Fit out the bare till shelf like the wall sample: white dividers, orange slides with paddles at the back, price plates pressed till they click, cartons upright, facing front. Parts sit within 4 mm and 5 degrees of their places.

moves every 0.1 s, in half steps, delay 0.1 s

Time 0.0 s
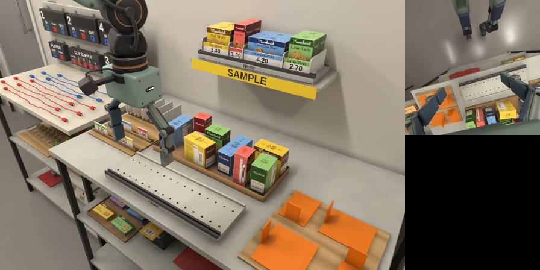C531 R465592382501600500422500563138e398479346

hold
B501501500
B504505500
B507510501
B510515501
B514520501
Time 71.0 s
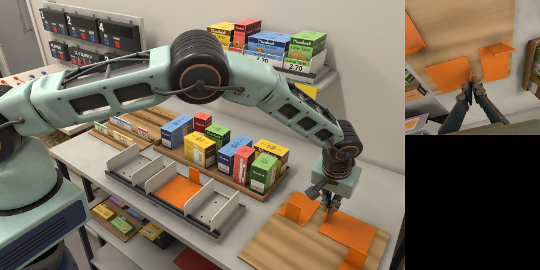C531 R585653401522594526423500564003e496542366

hold
R497482497
R494458493500502500500
R490432493500506500500
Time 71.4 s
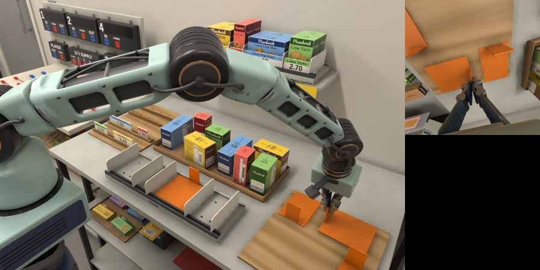C531 R584649400523594526424500564003e494538365

R481422493501512502500
R472424497501518502500
R462432506501520502500
R449446518499520502500
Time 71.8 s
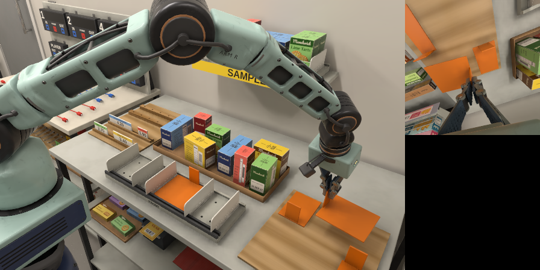C531 R578633400525594524432499573003e487522366

R439462526499520504500
R425474538501522504500
R415484547501526502500
R405488554501528502500
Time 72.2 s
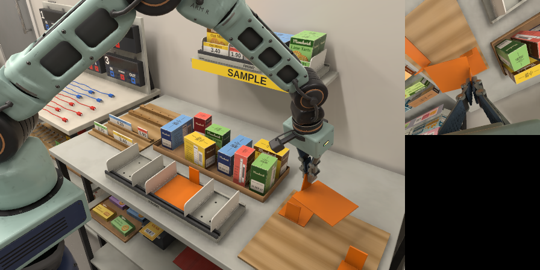C531 R560626409528594519448498586003e476507374

R396490558499530504500
R393490557499532504500
R393490557501532502500
R394490559501532502500
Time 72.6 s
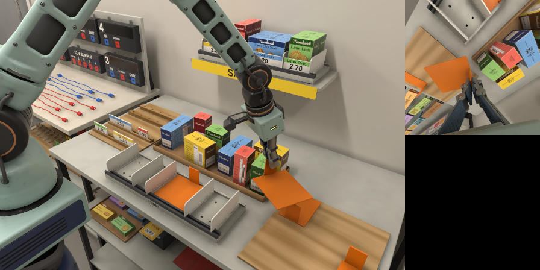C531 R539624420531594514468496595003e460496388

R394488559501532504500
R396488558501532502500
R394490559501532502500
R392490559501532502500
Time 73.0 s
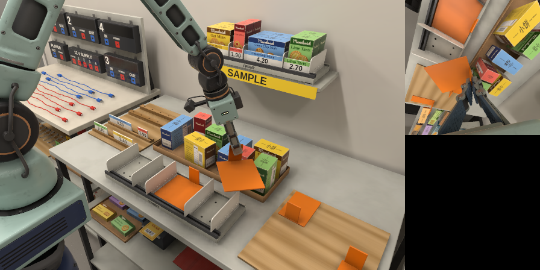C531 R516622432532594508492494599003e439490402

R394490559501532502500
R393490561502532501500
R393490561502532499500
R392490559500532500500
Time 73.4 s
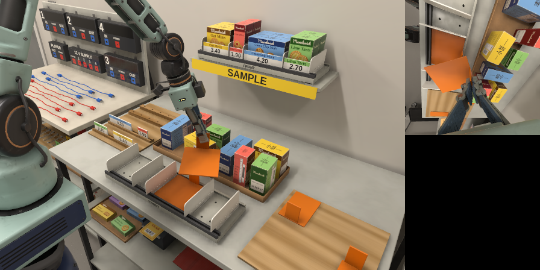C531 R492619445533594502516492598003e417490412

R393490561500532500500
R393490561502532501500
R394492561502532501500
R405494554502528499500
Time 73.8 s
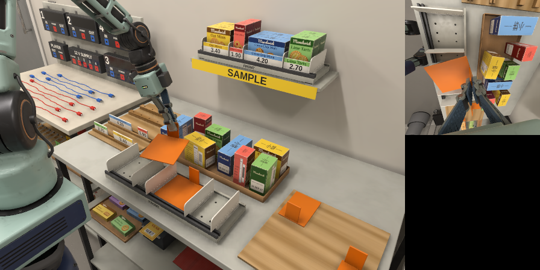C531 R468617458532595495540491591003e397493416

R415500547502524499500
R435518535502522499500
R453536526502520501500
R471548516501516502500
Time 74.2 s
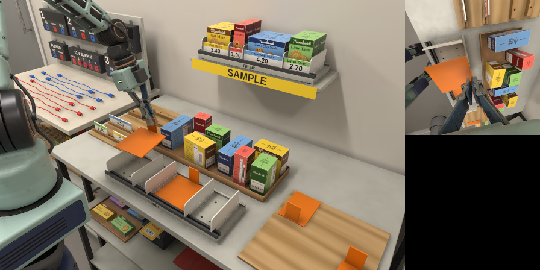C531 R453620466531595491555490583003e387499421

R486548508500512500500
R495538504502506499500
R498524501
R499512498501502502500
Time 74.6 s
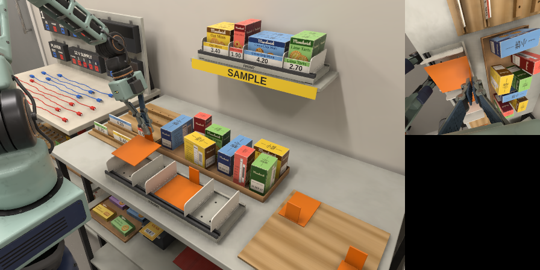C531 R451629467531594489560489580003e385505426

R500506500
hold
hold
hold
R501518502501498498500
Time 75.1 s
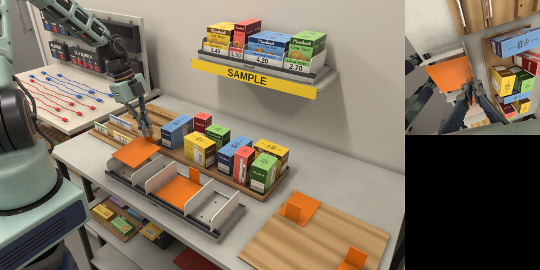C531 R451630467530595489560490579003e386505426

R499538502
R498548501502498499500
R498550501
R500548500
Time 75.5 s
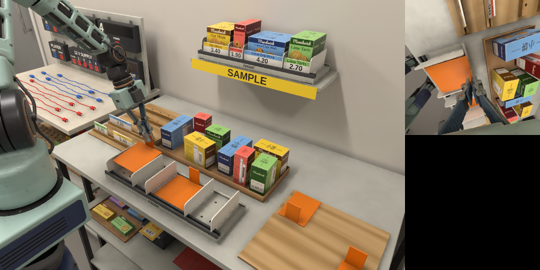C531 R451639467531594491559488580003e386510431

R498540501500500500500
R498528501
R498520499
R497510497
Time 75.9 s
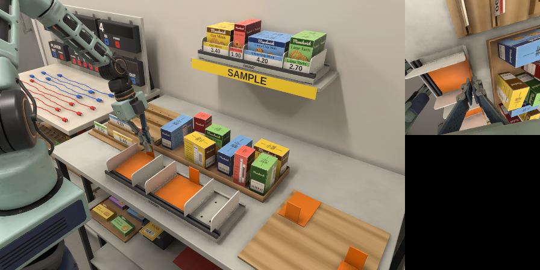C531 R451646467532594491559488580003e386515435

R498502494
R500502492
R502504491500500500500
R501510498494500502500
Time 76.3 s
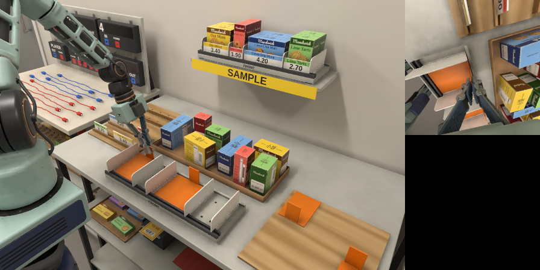C531 R451647466531594490559488580003e387514434

R502516499488500503500
R501518504487500504500
R501516504488500503500
R500510500
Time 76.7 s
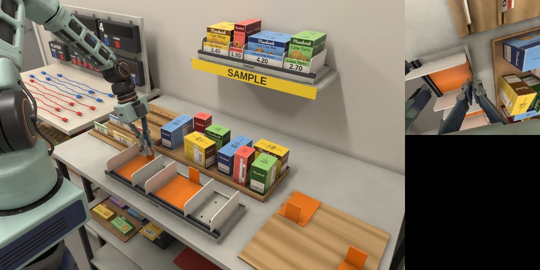C531 R451650467529594482559497580003e388520439

hold
R499504498500500500500
hold
R500500500
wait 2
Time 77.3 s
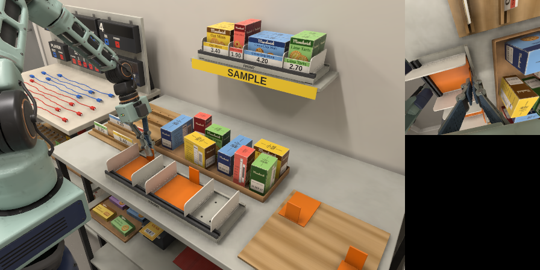C531 R451650467529594481559498580003e388521439

hold
R500500500500500500512
hold
hold
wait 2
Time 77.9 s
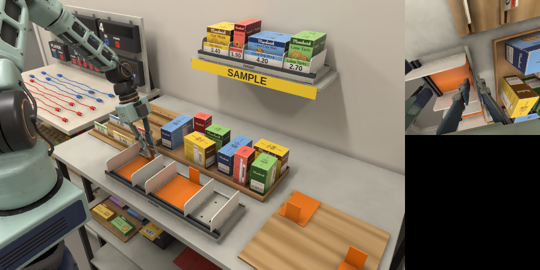C531 R451650467529594481559498580018e388521439

R495484504
R488464508
R488448508
R494442502
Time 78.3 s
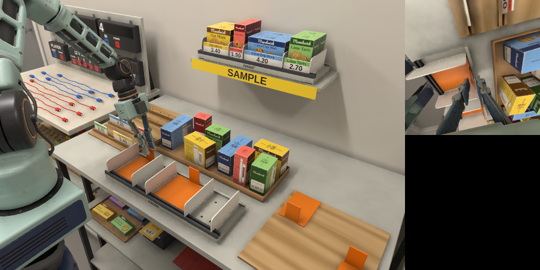C531 R449645468529594481559498580018e386516436

R517450487
R541464468498500501506
R567480450
R586492436
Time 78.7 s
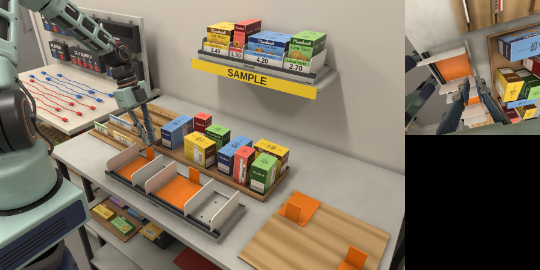C531 R455635464529594481559499581023e391510432

R594498428
R596498427500502500500
R596498427
R595500425
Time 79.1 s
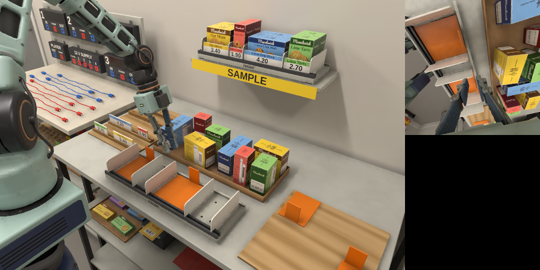C531 R479634447528594480560499580024e406506431

R596500427500500500500
R596498427
R598498427500502500500
R594498428
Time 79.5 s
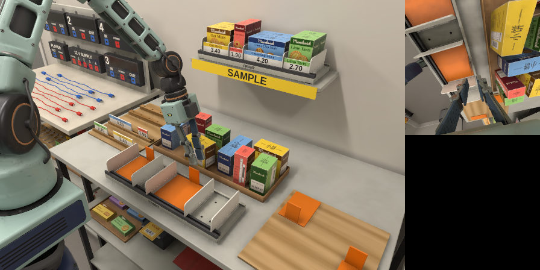C531 R498634432528594480560499580024e424505428

R596500427
R596500427
R598500427
R598498427
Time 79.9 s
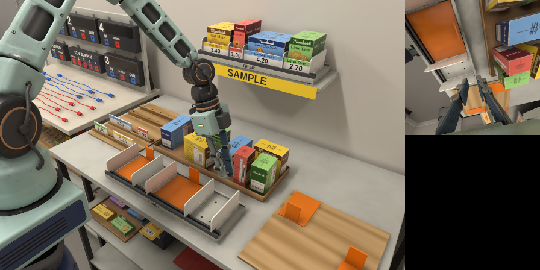C531 R519634416527594480561499579024e442506422

R594498428500502500500
R596498427
R597500429
R596500427
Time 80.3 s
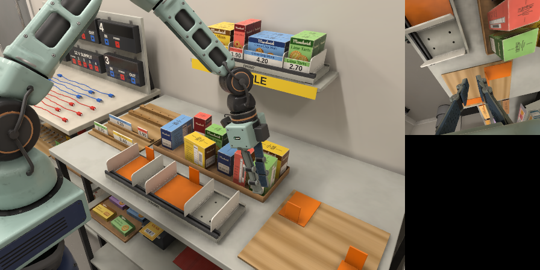C531 R541634400527594479562500579024e459510414

R596500427
R596500427
R598500427
R596500427500502500500
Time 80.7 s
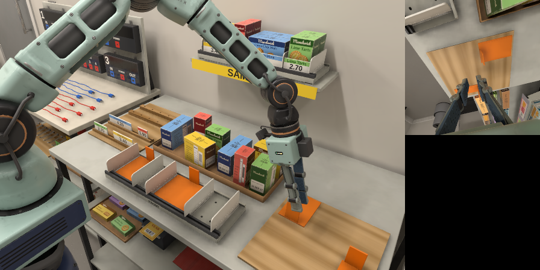C531 R563634385526594479562500579024e475519403

R589504431
R577512441
R555524460501500498500
R534532474
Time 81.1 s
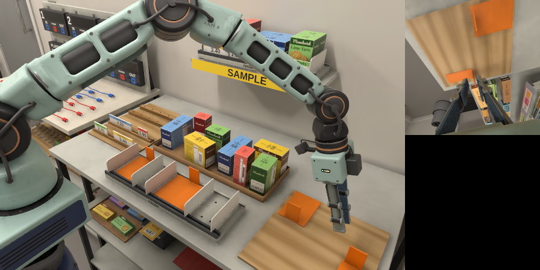C531 R581635371525594478563501578024e486531392

R519530486
R509518493
R504510499
R502506499499500498500
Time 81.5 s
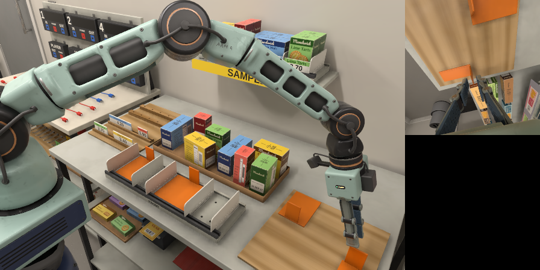C531 R585641368526594479563500578024e489535390

R502504499
R500502500
hold
hold
R502514493
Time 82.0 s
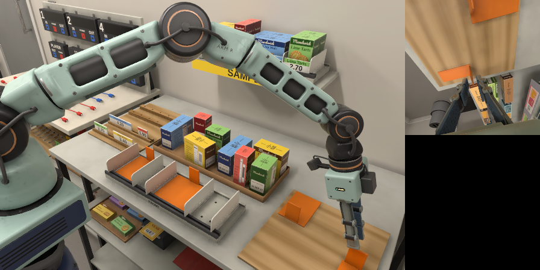C531 R585642368527594478563500578024e489535391

R506530486500502500500
R510542485
R513542488
R510534491
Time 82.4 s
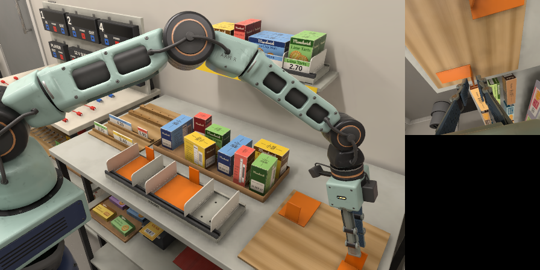C531 R586648365526594478563500577024e492542389

R505522495500500500476
R501510498
hold
hold
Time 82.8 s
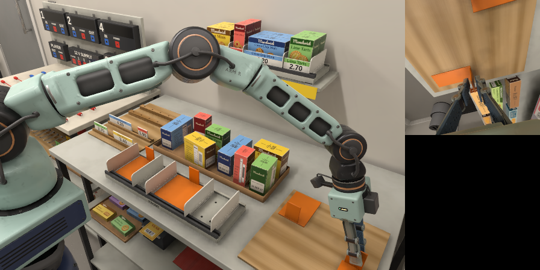C531 R588653364526594478563501577006e493545388

hold
hold
R500496500
R499478502
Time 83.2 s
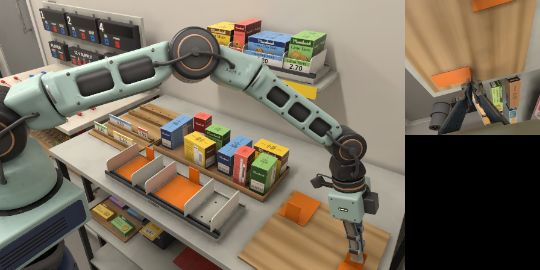C531 R588653364526594478563500577002e493545388

R493458506502500499500
R478450517
R461452532
R441462548501498502500
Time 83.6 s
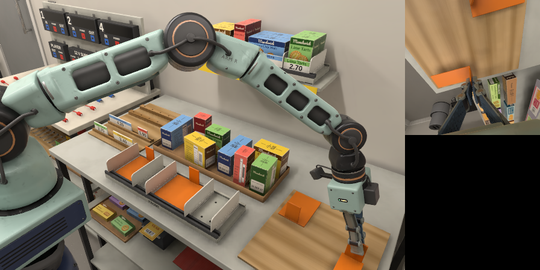C531 R584644367527594479563499577002e488534391

R422470561502498501500
R409478569
R405480575502500501500
R405480575
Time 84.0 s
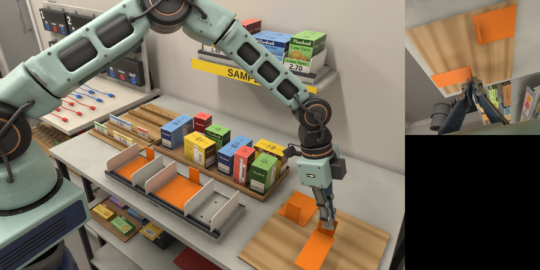C531 R567638380528594481562497578002e475518401

R403480575503500503500
R401480576
R403482575502498501500
R403482575
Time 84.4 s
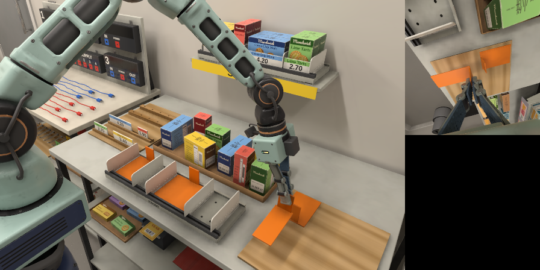C531 R542633399528595484562495579002e459507410

R403480575502500501500
R405480575502500501500
R405482575
R403482575502498501500
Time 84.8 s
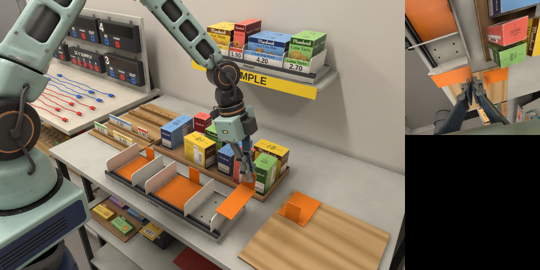C531 R521629415528595486561494579002e441500416

R403480575
R405480575502500501500
R405482575502500501500
R403482577502498501500
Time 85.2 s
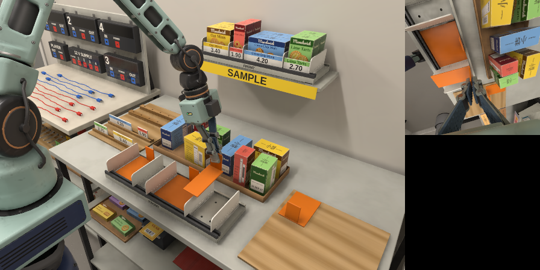C531 R502625429528595488561492579002e422495418

R404482573502498501500
R408482572
R413486568502500501500
R430498555
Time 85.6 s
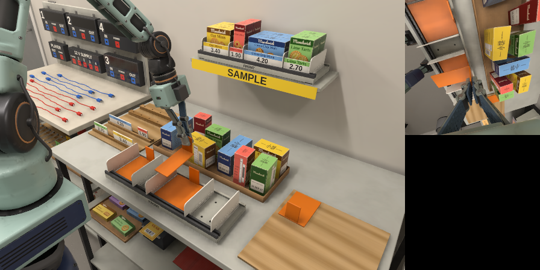C531 R480621445527596490560491580002e406494418

R449514539
R468530526502498501500
R483540515
R493534504
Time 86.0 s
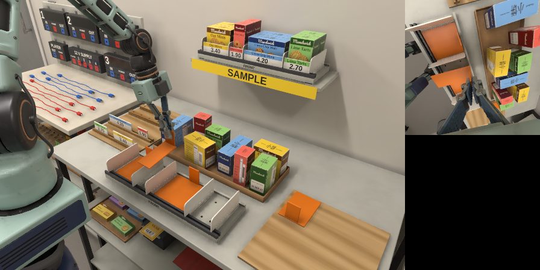C531 R470625453527596492559490580002e402497422

R498522501
R500512500
R500506500
hold
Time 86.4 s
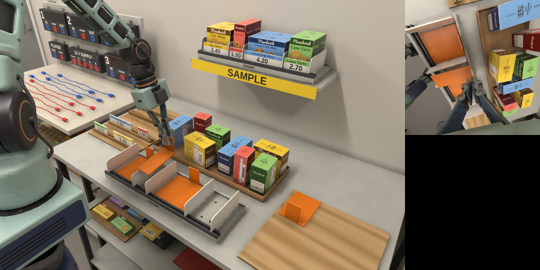C531 R470630453527596492559490580002e403499424

hold
hold
R500518500502502501500
R500538500504502501500
R502548499
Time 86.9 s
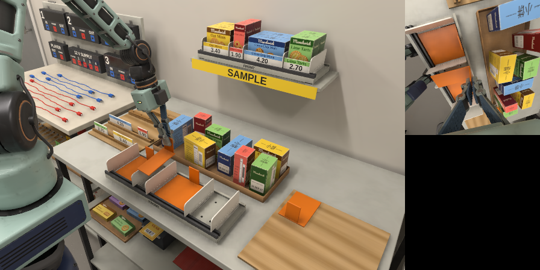C531 R470632453527596493560489579002e404500425

R499550498
R498548501
R498540501
R498530501
